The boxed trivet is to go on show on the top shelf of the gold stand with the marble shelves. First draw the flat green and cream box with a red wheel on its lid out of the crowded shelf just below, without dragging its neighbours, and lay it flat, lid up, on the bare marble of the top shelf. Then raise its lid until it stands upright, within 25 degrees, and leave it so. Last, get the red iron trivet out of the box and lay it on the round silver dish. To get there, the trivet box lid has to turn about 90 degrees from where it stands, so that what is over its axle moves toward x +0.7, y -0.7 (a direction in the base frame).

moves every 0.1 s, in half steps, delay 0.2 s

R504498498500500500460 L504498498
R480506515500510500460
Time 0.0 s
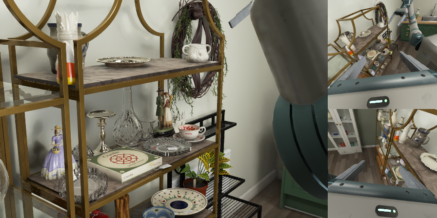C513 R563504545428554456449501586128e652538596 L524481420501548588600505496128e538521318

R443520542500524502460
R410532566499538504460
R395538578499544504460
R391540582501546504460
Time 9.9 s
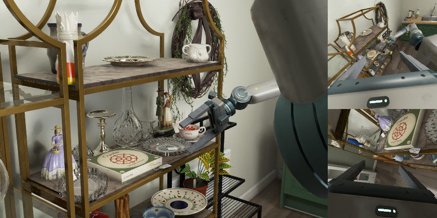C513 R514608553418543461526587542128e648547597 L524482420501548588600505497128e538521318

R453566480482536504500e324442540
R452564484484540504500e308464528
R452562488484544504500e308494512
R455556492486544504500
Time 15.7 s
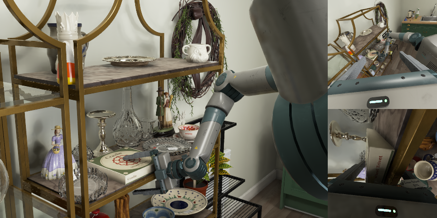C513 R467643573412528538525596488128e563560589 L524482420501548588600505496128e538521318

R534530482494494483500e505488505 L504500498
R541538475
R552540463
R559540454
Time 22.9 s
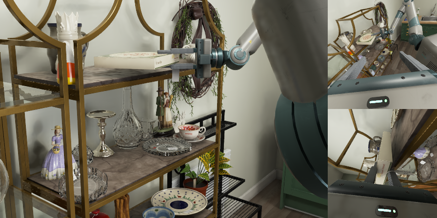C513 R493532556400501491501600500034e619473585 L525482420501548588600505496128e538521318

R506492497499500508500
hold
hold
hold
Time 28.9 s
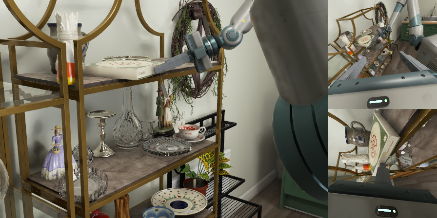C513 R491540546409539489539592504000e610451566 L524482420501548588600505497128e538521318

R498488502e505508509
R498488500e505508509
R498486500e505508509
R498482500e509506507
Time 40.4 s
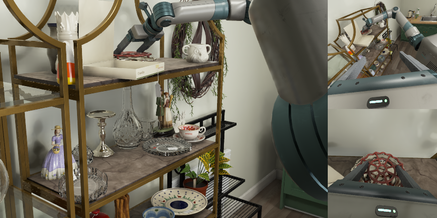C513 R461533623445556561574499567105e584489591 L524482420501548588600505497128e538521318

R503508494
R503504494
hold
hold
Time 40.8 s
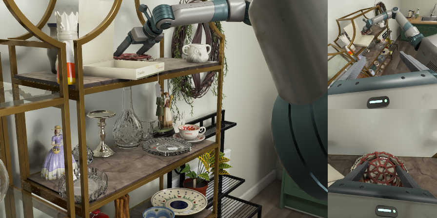C513 R461535623445556562574499567105e584490591 L524482420501548588600505496128e538521318

hold
hold
R504500498500500500513
hold
hold
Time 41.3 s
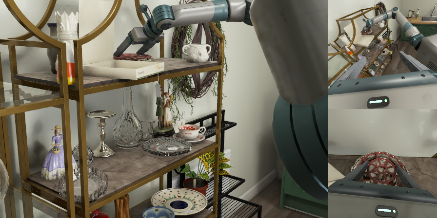C513 R461535623444556562574499567107e584490591 L524482420501548588600505496128e538521318

hold
R509488495
R516472486502500502500
R527456472505500505500
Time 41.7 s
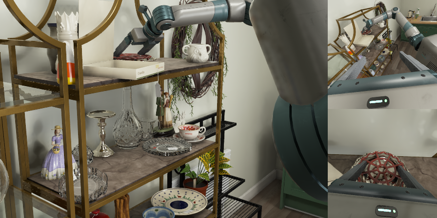C513 R462535623445556562574499567118e584490591 L524482420501548588600505497128e538521318

R541444455507500507500
R557446440509500507500
R571456426507500505500
R578470418504500503500e545492504
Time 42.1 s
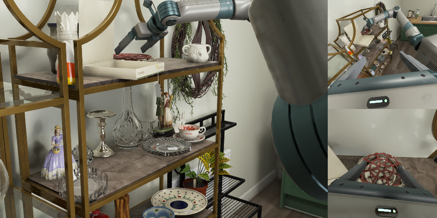C513 R467528616442552563574499567118e590488592 L524482420501548588600505496128e538521318

R584482413
R583490411502502502500
R585496411
R571498426
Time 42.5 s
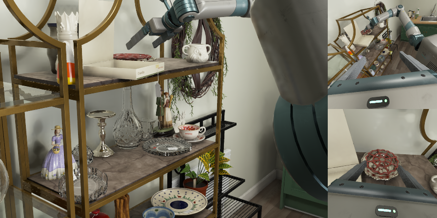C513 R482524600441549565574500567118e599487593 L525482420501548588600505496128e538521318

R545498454
R520498481500500498500
R505500495
hold
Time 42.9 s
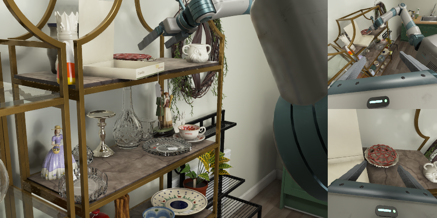C513 R490524593441548565574499567118e602485592 L525482419501548588600505496128e538521318

hold
hold
hold
R507496495
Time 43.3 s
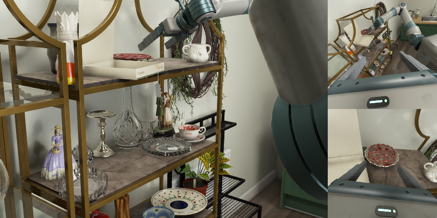C513 R489524593442549565574499567118e602484592 L524482420501548588600505496128e538521318

hold
hold
hold
hold
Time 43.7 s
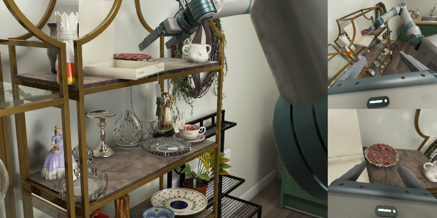C513 R490524593442549565574499567118e603484592 L524482420501548588600505497128e538521318

hold
hold
hold
hold
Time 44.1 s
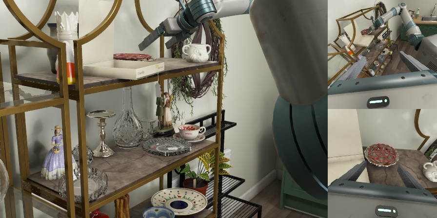C513 R490524593442549565574499567118e603484592 L524482420501548588600505496128e538521318

hold
hold
hold
hold
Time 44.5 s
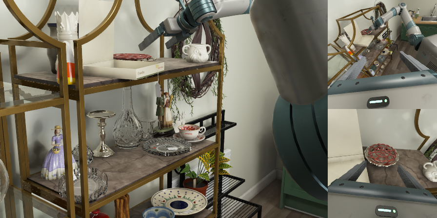C513 R490524593442549565574499567118e603484592 L524482420501548588600505497128e538521318

done
